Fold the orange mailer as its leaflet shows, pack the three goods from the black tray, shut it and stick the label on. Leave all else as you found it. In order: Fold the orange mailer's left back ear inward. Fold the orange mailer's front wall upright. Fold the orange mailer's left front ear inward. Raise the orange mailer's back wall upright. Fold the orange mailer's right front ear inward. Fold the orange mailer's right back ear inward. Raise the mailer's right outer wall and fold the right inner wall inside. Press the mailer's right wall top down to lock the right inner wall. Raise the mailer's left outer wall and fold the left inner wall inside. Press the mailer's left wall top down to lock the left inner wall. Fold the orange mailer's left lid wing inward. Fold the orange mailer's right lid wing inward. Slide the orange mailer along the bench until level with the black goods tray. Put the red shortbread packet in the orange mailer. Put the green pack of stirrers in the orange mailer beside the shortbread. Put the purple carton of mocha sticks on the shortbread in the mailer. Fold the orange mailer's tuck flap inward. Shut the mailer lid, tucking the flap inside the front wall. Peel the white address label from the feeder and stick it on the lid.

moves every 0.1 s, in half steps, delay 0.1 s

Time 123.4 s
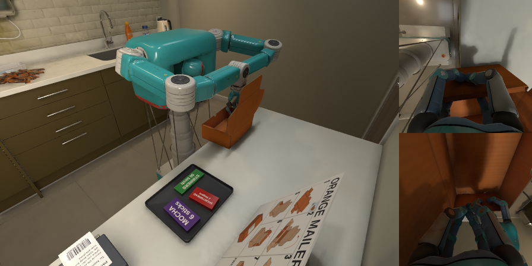C535 R548616458521595525488477597000t500496624i509500625m500508624r491500626e484565396 L545634479507599490599494509013t500508617i509500616m500482618r483500617e594568532

hold
Lt500485489i477500483m500521487r522500487
Rm500494496 Lt500484488
Rt500504497i491500495m500494497r509500495
R506498504500498500500
R525502516500494500500i492500495r508500495
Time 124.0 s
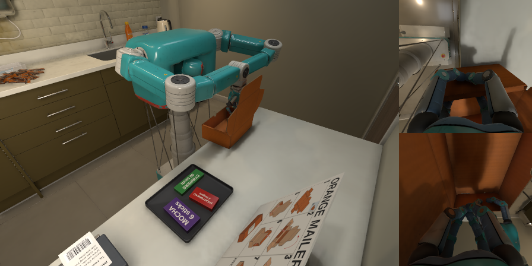C535 R549616458521595525488477597000t500497623i509500625m500507623r491500625e485565396 L544633479507599489599494509012t500507618i508500617m500482619r483500618e594568532

R542504527500490500500t500503498i492500496
R539508535r508500496
R530510534i492500496
R520514526
R511516515r508500496
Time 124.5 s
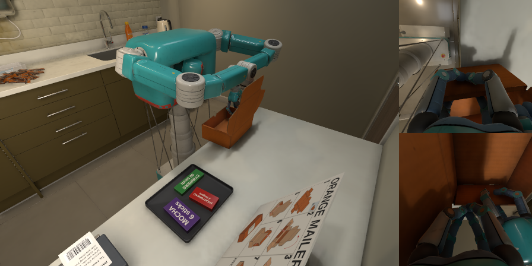C535 R558619466519595526484477596000t500497623i509500625m500507623r491500625e492567405 L544633479507599489599494509012t500507618i508500617m500482619r483500618e594568532

R504518506t500503498i493500496
R500518502
R500518500r507500496
R500518500t500505497i491500495m500493496r509500495 L498504502
R500522500t500507497i489500495m500491495r512500494
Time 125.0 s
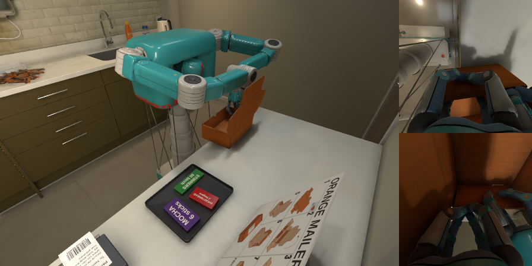C535 R558623467520595526483477596000t500497622i508500623m500507623r491500624e493569406 L544633479508599489599493509012t500507618i508500617m500482619r483500618e594568532

R500526502t500506497i488500494m500490494r513500493
R498530502t500507496i486500493m500488493r515500492
R498530502t500507496i485500493m500487493r516500492 L498504500
R498530502t500509495i484500491m500486491r517500490e502508504
Rt500510495i482500490m500485491r519500489
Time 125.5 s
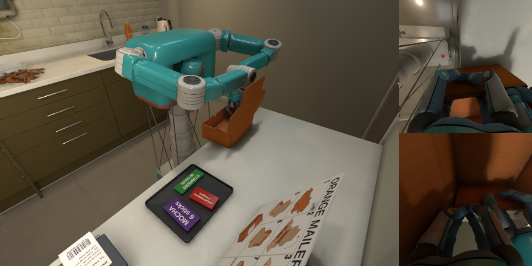C535 R558623467521594526483477596000t500498622i508500623m500507623r492500624e493569406 L545633479508599489599493509012t500507618i508500617m500482619r483500619e594568532

Rt500511494i481500489m500484490r520500488
Ri479500488m500483489r522500487
Rt500512493i478500487m500481488r523500486 Lt500487491i481500487m500517490r518500489
R498532502t500513492i477500486m500480487r524500485 Lt500493496i488500494m500509496r510500495
Ri478500486m500481487r523500485 Lt500497498i493500497m500503498r504500498
R498534502t500510495i482500490m500485491r519500489 Lt500499500i498500500m500498500r499500500
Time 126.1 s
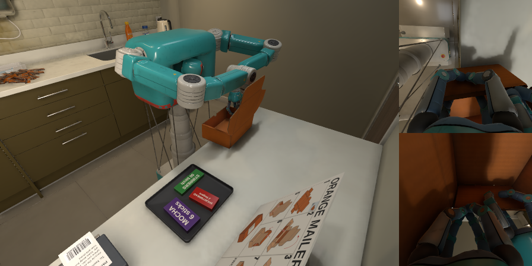C535 R558623467521594526483477596000t500498622i508500623m500506623r492500624e493568406 L545633479508599489599493509013t500508619i508500617m500481619r483500619e595568532

R498532502t500508496i485500492m500488493r516500491 Lt500501501i501500501m500495501r497500501
R498524502t500506497i487500494m500490495r514500493 Lt500502501i503500502m500494502r495500502
R498516502t500505497i488500494m500491495r513500494 Lt500498501i501500502m500498502r498500502
R498510502i489500495m500492496r512500495 Lt500498500m500498501r498500501
Rt500504498i490500495r511500495 Lt500499501i500500501m500498501r498500501
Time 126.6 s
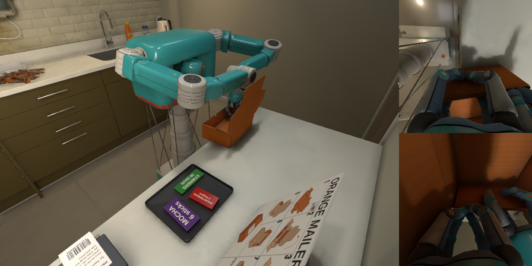C535 R558623467521594526483478596000t500498623i508500624m500507623r492500624e493568406 L544634479507599490599494509020t500509620i510500620m500476621r478500621e594569532

R498516502m500493496r510500495 Li501500501
R498524502i490500495 Lt500500501i501500501m500498501
R498530502t500504498i491500496
R498536502m500494497
R498538500r509500496 Lt500498499i499500500m500501500r501500500
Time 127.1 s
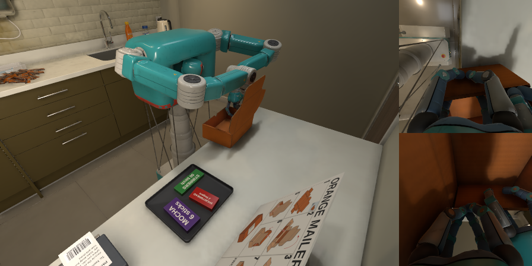C535 R559623467522594526483477596000t500498623i508500624m500507623r492500624e493569406 L544634479507599490599494509023t500510622i511500621m500474622r477500621e594568532

R496540500
hold
R496536500
R496528500
R496518500
R496506500 Lt500498500
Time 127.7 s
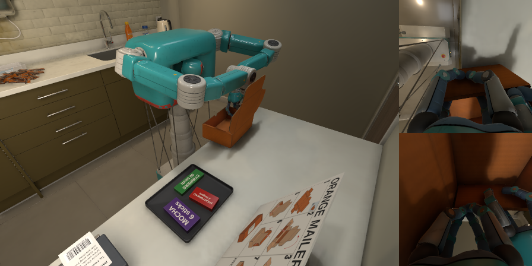C535 R558623467521594526483477596000t500498623i508500624m500508623r492500624e493569406 L544634479507599490599494509021t500509622i510500621m500475622r478500621e594569532

R496494500
R492478495
R485468487t500504498 L500498502t500499500i499500500
R472470478 Lr501500500
R460478475 Lt500498499
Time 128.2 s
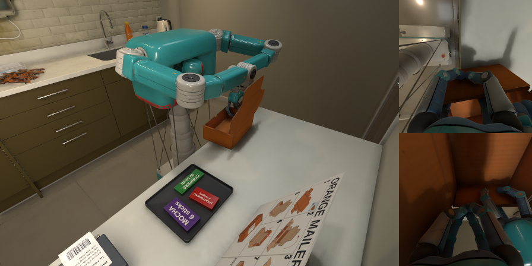C535 R555618464520595526484478596000t500497623i509500625m500508623r491500625e490566402 L544634479507599490599494509020t500508622i510500621m500475622r478500621e594568532

R452484474 Li499500500
R453488480 Lm500501500
R473494490 Lt500499500
hold
Ri491500496 Li499500500r501500500
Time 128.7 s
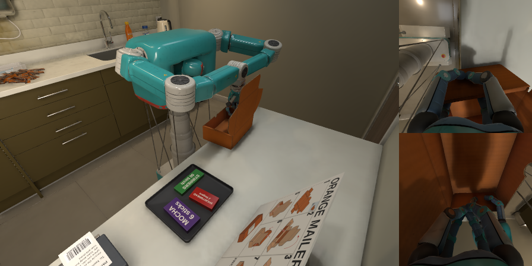C535 R547616459520595526484477596000t500497623i509500625m500508623r491500625e484565396 L544634479507599490599494509020t500508622i509500621m500475622r478500621e594569532

R498498502r509500496 Lt500498499m500502499
Rt500503498i492500496
hold
L498498502m500501500r501500500
Rr508500496
hold
Rt500503498i493500496 Li499500500
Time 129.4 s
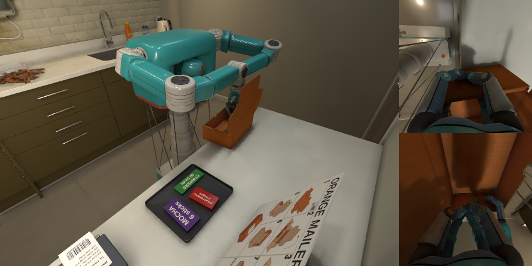C535 R547616459519595526484477596000t500497623i509500625m500507623r491500625e484565396 L544634479507599490599494509019t500508622i509500622m500475622r479500622e594569532

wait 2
R488498495496498502500t500496500i500500498m500501499r500500498 L498496502t500499500
R471498484490498505500t500475503i521500502m500520502r480500501 Lt500501500i501500500m500499500r499500500
R456500475485498511500t500458501i535500501m500536501r463500500 L500492500t500502500i502500500m500498500r498500500
R446506468481498515500t500461499i539500499m500539500r461500499e487474485 L500490500t500503500i504500500m500496500r496500500
R442516466479498514500t500476497i526500497m500527498 L502482498t500504500i505500500m500495500r495500500
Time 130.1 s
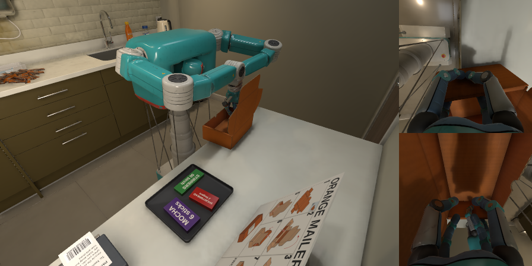C535 R538617454512598516483486598063t500460625i537500626m500536625r462500626e482561393 L544633479507599490599494509023t500510622i511500621m500474622r477500622e595568532

R444526468477498514500 L502474498t500516501i514500501m500490501r490500501
R452540472479498514500r495500499 L502464498t500523501i522500501m500482501r482500501
R461554479483498513500r499500499 L500456498t500528500i528500501m500476501r475500501
R473564486489498507500 L498452502t500528500i529500501m500473500r472500501
R483568491 L494448506t500527500i529500501m500472500r471500500
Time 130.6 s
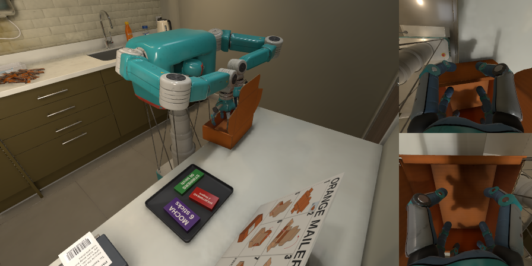C535 R526630446501600500482501598087t500450623i551500623m500550623r450500623e481564392 L545624478507599490599494509081t500542623i540500623m500448624r451500624e595562532

R492560497t500501500i499500500r501500500 L497456516500510502500t500527500i529500500m500472495r472500497
R496548502 L502468528500524502500t500525498i529500497m500473489r472500491e512470533
R500536502 L509476537498530502500t500524492i528500490m500472483r473500485
R500524500 L515480539498532504500t500525486i527500485m500473479r472500480
R500516500 L519482538500532504500t500519487i520500488m500482485r482500486
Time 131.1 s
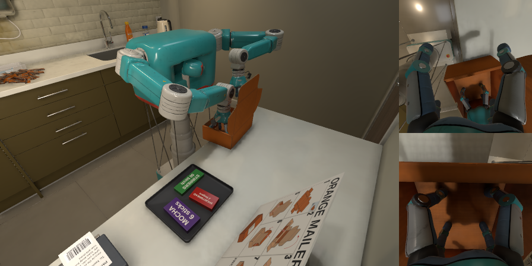C535 R525641446501600499482501598086t500451623i551500622m500550623r451500623e480571392 L546615485503599487599496489126t500583617i583500617m500404608r407500611e598555542

R498516500 L523486538500532504500t500512491i512500492m500493494r492500494
R498516500i498500501r499500500 L528486534500532504500t500504496m500501501r501500501
Rm500499501 L530486534500532502500m500504504r505500505
L529488536500532502500m500504504r505500504
R498516500498502500500i497500502 L530490534500532504500m500505505
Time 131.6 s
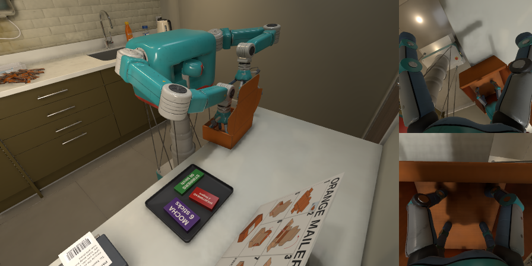C535 R525641446501600500482500598086t500451623i551500622m500550622r451500623e480571392 L553612495496599486591498460126t500594608i595500609m500401606r403500608e599551561

L532490534500532504500m500504503
Ri496500502r499500501 L534490533500532504500
Rm500499502 L532492532500532504500e487480561
L530492530498530502500
Rr498500501 L526494524500524502500
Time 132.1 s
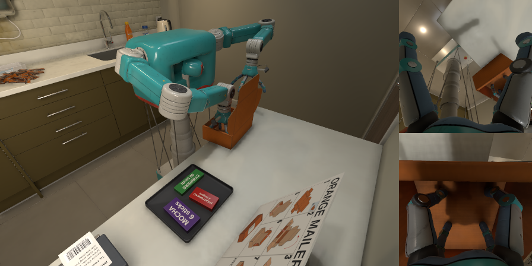C535 R525641446500600500482500598086t500451623i551500623m500550623r451500623e480570393 L562610504489599487576500435126t500595608i595500609m500405609r405500609e595547578

Ri496500501 L519496515500516502500
Ri495500501m500499501 L510496507500508500500
hold
L500498500
hold
Ri494500501
Rr497500500
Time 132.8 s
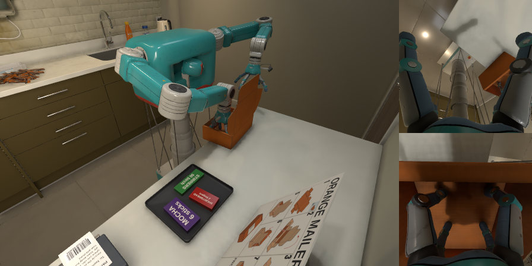C535 R525641446500600500482500598086t500451623i551500623m500550623r451500623e480570393 L564610506488599488571500429126t500595608i595500609m500405609r405500609e594546581

Rm500499500
L502500498
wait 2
Ri493500501 L516500499
L536504499
L558510496
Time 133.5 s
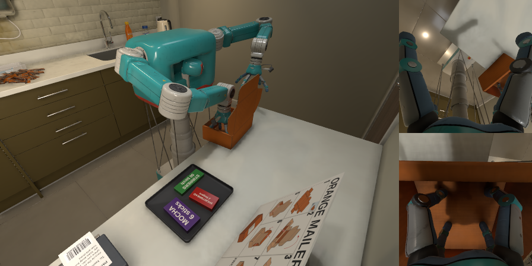C535 R525641446500600500482500598086t500451623i551500623m500550623r451500623e480570393 L568611506488599488571500429126t500595608i595500609m500405609r405500609e594546582

L575514494
Ri492500501r496500501 L583514490
L583514486500502500500
L574512475
Ri492500500r496500500 L563508461500500500500
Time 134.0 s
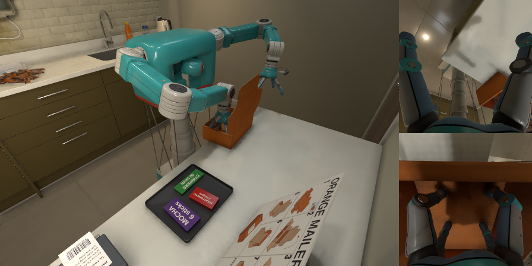C535 R525641446500600499482501598086t500451623i551500623m500550623r451500623e480570393 L589615502488598488570500429126t500595608i595500609m500405609r405500609e594550580

Rm500498501 L533504440
Ri491500500 L500500424e516512425
L482498424
L476498442
L467498489500496500500
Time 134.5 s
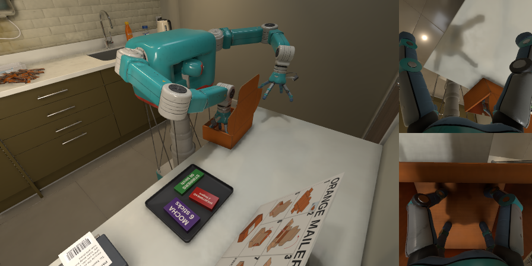C535 R525641446500600500482500598086t500451623i550500623m500550623r451500623e480571393 L590616485488599488570500429126t500595608i595500609m500405609r405500609e598553564

Ri492500501 L455498533498492502500
L444504548496490502500
L437508539496490502500
L438508519496490504500
L444506504496488506500
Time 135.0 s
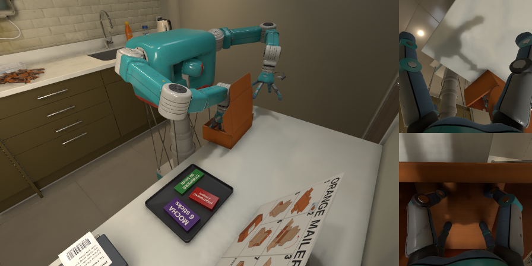C535 R525641446501600500482500598086t500451623i550500623m500550623r450500623e480571392 L575617493487598484577499436126t500595608i595500609m500405609r407500610e597552572

Rr496500501 L451500486496486504500
L454494472496482504500r497500497
Ri492500501 L461490459496478504500r496500497
L470492452496476504500r495500496
L484496445494476502500r494500496e506508452
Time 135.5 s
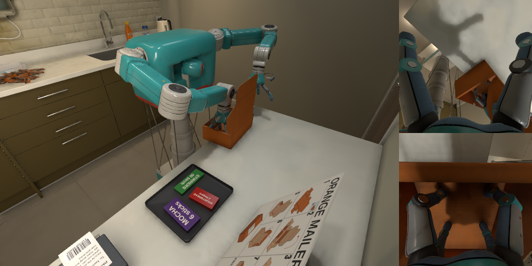C535 R525641446501600500483500598086t500451623i550500623m500550623r450500623e480571392 L564616486487597478587501451126t500595608i595500609m500405609r408500611e598555564

L496500442494480502500r493500495e504506452
L506506446494484502500r493500494
L511510455496488502500r495500495
L519512463498492502500
Ri492500501 L524512470
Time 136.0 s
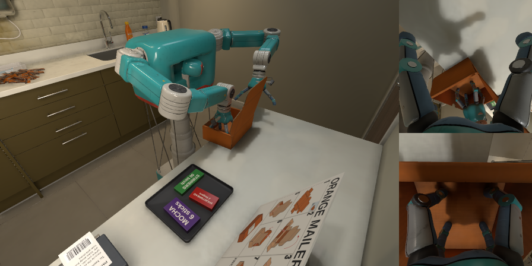C535 R525641446501600500483500598086t500451623i550500623m500550623r450500623e480571392 L565618473489595472593500463126t500595608i595500609m500405609r402500607e599558555

L517508481
L504502498500500500500r500500499
Rr495500500 L482492527502502498500
L466484556504506498500r500500499
L473486566506512498500
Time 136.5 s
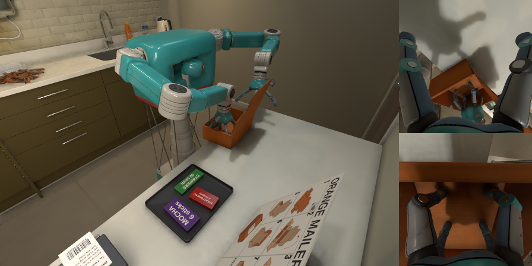C535 R525641446500600500483500599086t500451623i550500623m500550623r450500623e480571393 L563617476489595472592499461126t500594608i595500609m500405609r406500609e599557557

L491494564508516499500
L508498551508520499500
L519498538506520498500
Ri492500502 L524496524504516498500r497500498
L525496516504514498500
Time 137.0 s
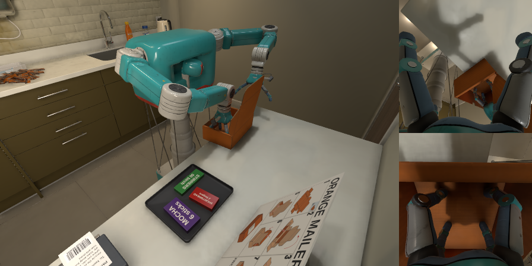C535 R525641446500600500483500599086t500451623i550500623m500550623r450500623e480571393 L565617489487597479584500446126t500594608i595500609m500405609r406500610e598554568

L527496512504512498500r498500499
L535496511502512498500
Ri493500501 L545496509502512498500
L550496506504512496500
L534496503504508498500e500492502
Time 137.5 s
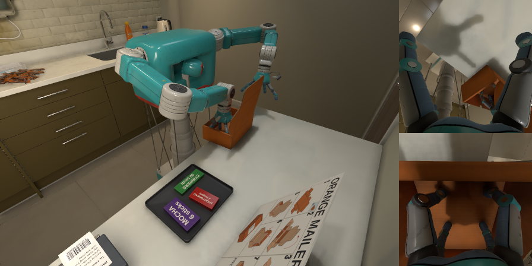C535 R525641446500600499483501599086t500451623i549500624m500550623r450500623e480571393 L576616492487598483577500437126t500594608i595500609m500405609r404500608e597553571

Le500494500
Ri493500500
hold
R498514500 L498498500t500496504i497500502m500505503r503500502
R496500500r496500499 L486496501t500488509i489500507m500513508r511500507
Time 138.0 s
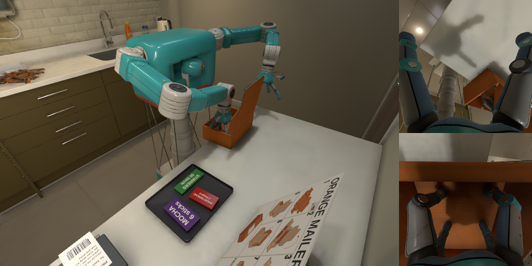C535 R525641446500600500483500599086t500451623i549500623m500550623r450500623e480570393 L577616492486598484577500436126t500594609i595500609m500406610r405500609e597552571

R496478502 L470494504i489500507m500512508r511500507
R498436500i496500500m500499500r500500499 L443492508t500487509i490500507m500512508r510500507
R496400500i504500500m500501500r503500501 L419490508t500489507i489500507m500511507r511500507
R490390495i506500500r503500501 L411488503500496498500t500490505i488500507m500511506r513500507
R483396487m500501499e492464493 L412490497502492498500t500491503i487500505m500511504r513500505e506498452
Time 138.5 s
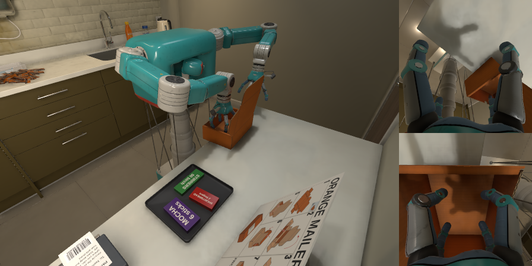C535 R524624445501600499483501599085t500451623i547500624m500549624r449500623e479560390 L561614493487598484577500437126t500575622i578500620m500424621r422500620e598552567

R472424472502508500500e464452471 L422492492504482498500t500493501i488500503m500510502r511500503
R459454457506518500500r501500500 L435492487504474498500i490500502m500513501r510500502
R454474446508524499500 L441492484506470498500t500497500i487500500m500512500r514500500
R454490444508526499500 L443496480506468498500t500497500i488500500m500512500r513500500
R456494441508528501500 L448496472506468498500t500491500i489500500m500511500r512500500
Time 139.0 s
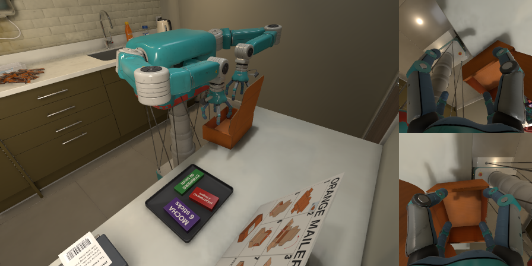C535 R514612434502600504499496600085t500451623i549500624m500549623r450500623e463553380 L543613489492599487590501456111t500566623i559500623m500443623r442500623e598552548

R456496439508526501500 L448498468506470498500t500490500i495500500m500505500r505500500
R454496438508526499500 L451498464506470498500t500490500i495500500m500504500r506500500
R454494438508526499500 L455498461506470496500t500491500i496500500r504500500
R456494441508526501500 L463500457506468496500t500500501i494500500m500506500r506500500
R458496441508526501500 L469502454506468498500t500490501i479500498m500522498r521500498
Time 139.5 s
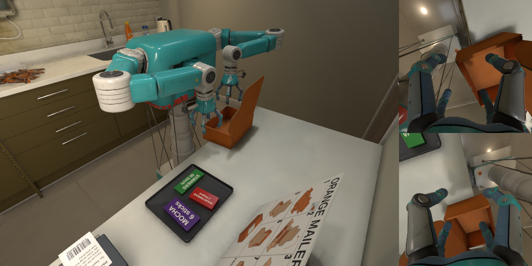C535 R503611417504599511524488596085t500451623i549500624m500549623r450500623e439552373 L531613479497600492599501483090t500553623i550500623m500450623r450500623e593554524

R458496441508524499500e420486498 L480502448506470498500t500497500i499500500m500501500r500500501
R462496445506522498500 L490504445506470498500t500496499i498500500m500501500r501500500
R471496460504518500500 L502504448506472498500t500501499i509500500m500490500r490500500
R482498475502512500500 L511506455506474498500i506500500
R491498489 L514504467504480498500t500501500
